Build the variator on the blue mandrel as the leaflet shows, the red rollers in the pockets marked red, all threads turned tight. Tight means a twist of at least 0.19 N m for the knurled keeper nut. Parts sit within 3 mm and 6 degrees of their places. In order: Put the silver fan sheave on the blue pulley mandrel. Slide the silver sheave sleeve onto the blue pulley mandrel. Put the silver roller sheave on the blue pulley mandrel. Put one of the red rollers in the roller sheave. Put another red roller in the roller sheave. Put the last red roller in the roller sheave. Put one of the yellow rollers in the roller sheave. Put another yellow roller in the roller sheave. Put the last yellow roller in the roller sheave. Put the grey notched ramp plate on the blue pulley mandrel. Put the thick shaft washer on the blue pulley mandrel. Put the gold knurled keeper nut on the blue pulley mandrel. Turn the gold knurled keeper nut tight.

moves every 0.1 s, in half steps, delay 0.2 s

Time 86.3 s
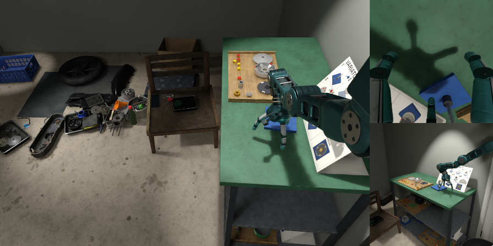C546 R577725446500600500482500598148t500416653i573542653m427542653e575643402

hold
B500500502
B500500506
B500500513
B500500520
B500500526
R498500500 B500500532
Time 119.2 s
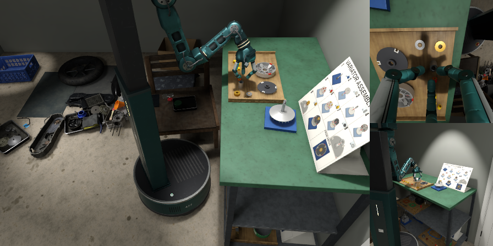C546 R555716537500600500420500560034t500473652i521512652m478513652e484690535

hold
hold
hold
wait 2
R500526500
R500550500
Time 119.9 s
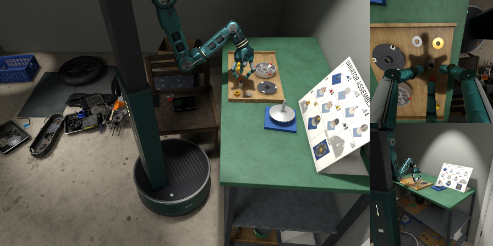C546 R554716538500600500419500559039t500472652i524514652m475514652e484690535

R500552500
R500544500
R500534500
R498524500
R500512500
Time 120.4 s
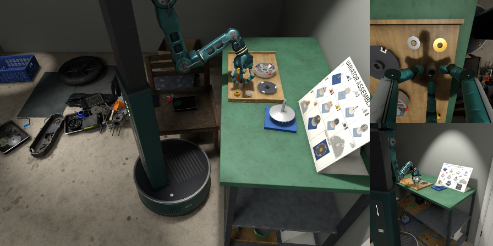C546 R554728538500600500419500559039t500472652i524514652m475514652e479691533

R500504500
hold
hold
Rt500502500i498499500m502499500
Rt500508500i493496500m507496500
Rt500506500i495497500m505497500
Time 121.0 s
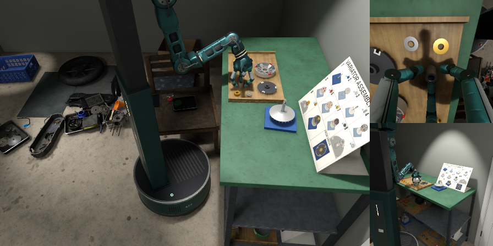C546 R554730538500600500419500559039t500472652i524514652m475514652e478691533

Rt500504499i494496498m506496498
Rt500501500i499499500m502499500
Rt500504500i496498500m504498500
Rt500503501
Rt500504500m504498500
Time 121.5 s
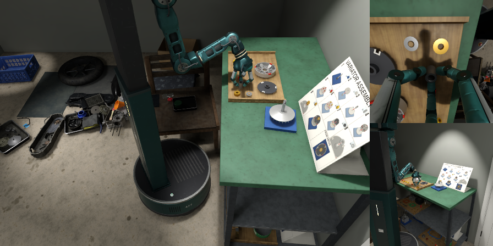C546 R554730538500600500419500559025t500479652i518510652m482511652e478691533

Rt500502499i496498498m505497498
Rt500506497i492495495m509495495
Rt500508495i489493493m512493492
Rm512493493
Rt500508496i490494495
hold
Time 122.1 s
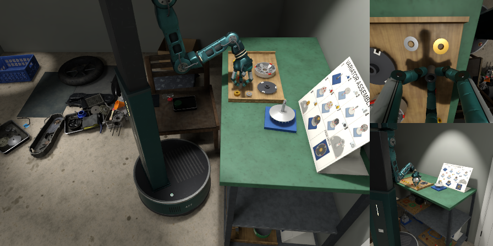C546 R554730538500600500419500559019t500481652i515508651m484509652e478691533

hold
R500472500
R502444498
R507438490500502500500t500509496m512493494
R513444479
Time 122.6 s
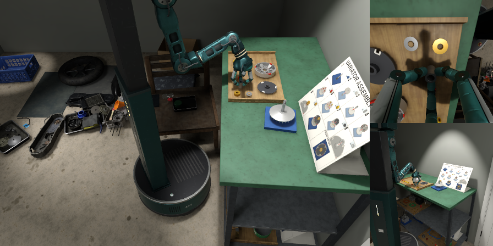C546 R554726538500600500419500559019t500481651i514508651m484509651e480691534

R527454458500504500500t500511495i488493493m514491492
R540464436500506502500t500512494i486491492m515490491
R547468423500506502500t500513494m516490491
R549468419500506500500i486491492m516490491
R549468419i486491492m516489491
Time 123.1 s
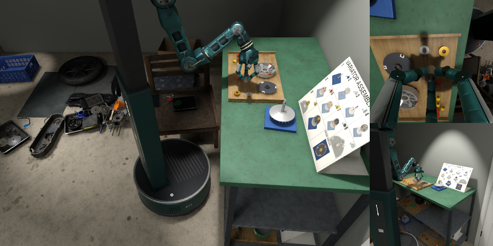C546 R561713527500600500422500562018t500482651i514508651m484509651e492688532

R549466419
R549466419498502498500
R549466419i486491492m516489490
R549466419500500500500i486491492m516489490
R549466419500498500500i486491492m516489490
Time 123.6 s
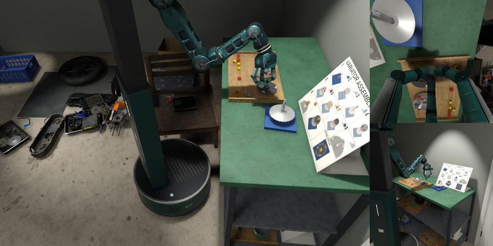C546 R574705506500600500423500564018t500482651i514508651m484509651e505683525

R547468421500496498500i486491492m516489491
R545470425498496498500i486491492m516489491
R538480434498496500500i486491492m516489491
R531492448i486491492m516489490
R520508469500498498500i486491492m516489490
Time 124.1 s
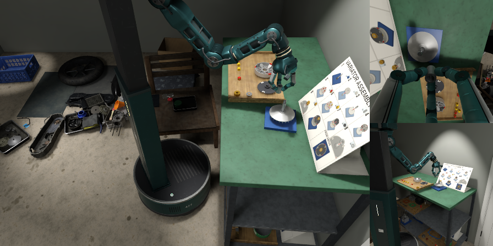C546 R587697484499600500422499562018t500482651i514508651m484509651e519672513

R509516487i486491492m516489490
R502512496i486491492m516489490
Ri486491492m516489490
Ri486491492m516489490
Ri486491492m516488490
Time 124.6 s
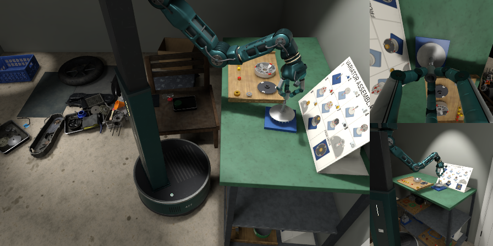C546 R592698476500600500421499561018t500482651i514508651m484509651e522667509

Ri487491492m516488490
Ri487491492m516488490
Ri487491492m516488490
Ri487491492m515488490
Ri487491492m515488490
Ri487491492m515488490
Ri487491493m515488491
R498504500i487491493m515488491
R498508500i487491493m515488491
R498510500i487491492m515488491
R498510500i487491492m515488491
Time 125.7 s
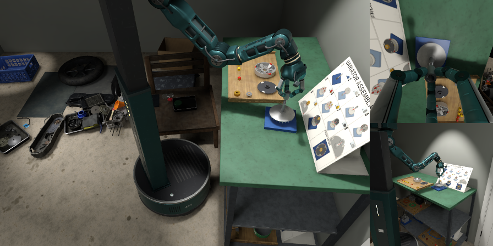C546 R592699476500600500421500561018t500482651i514508651m484509651e522668509

R498510500i487491492m515488491
R500512500i487491492m515488491
R500512500i487491492m515488490
R500510502i487491492m515487490
R500510502i487491492m515487490
